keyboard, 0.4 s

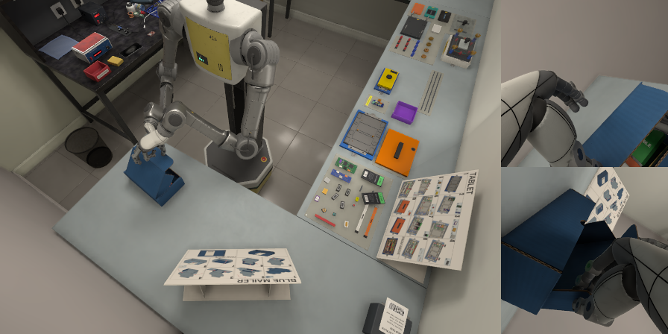R -520 975 612, -60 13 -79, 79 -6 -61, 1, tips 17 38 134, 26 54 134, 7 56 135, -12 46 60. L -421 886 544, -22 97 -14, 81 26 52, 83, tips 11 -2 133, 26 -101 136, 7 -101 135, -11 -43 71. Base. Camera 1092, 0 87 49, 100 0 0

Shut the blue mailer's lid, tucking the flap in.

R> z20 thumb -1 -11 1 index 0 15 1 middle 0 14 0 ring 0 -1 6 L> thumb 0 1 1
